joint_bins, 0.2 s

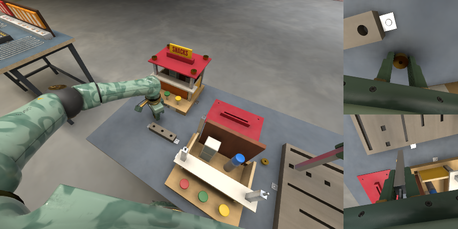R joints 108 87 -93 127 133 -117 10, 353 -390 262, 0 -1 -100, -94 35 -1, 15. L joints 72 27 -87 72 96 -89 26, 538 177 14, 0 0 -100, 73 68 0, 27. Torso joints 317. Base. Camera 147 14 584, 59 12 -80, 19 -98 0

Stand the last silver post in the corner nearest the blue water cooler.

145 99 106 138 122 144 157 1 128 128 128 128 128 128 128 0 128 128 128 128
